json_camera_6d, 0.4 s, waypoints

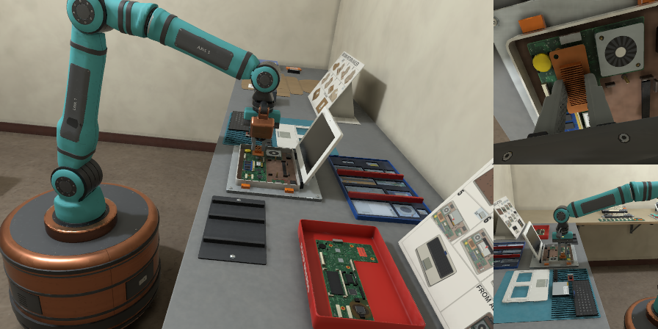R 38 -58 1167, -9 90 42, 100 10 1, 21. Camera 478, 9 -90 -43
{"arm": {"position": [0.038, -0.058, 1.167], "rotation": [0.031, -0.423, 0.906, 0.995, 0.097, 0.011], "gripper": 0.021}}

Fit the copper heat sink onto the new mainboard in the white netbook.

{"arm": {"position": [0.037, -0.046, 1.172], "rotation": [0.039, -0.422, 0.906, 0.995, 0.102, 0.004], "gripper": 0.016}}
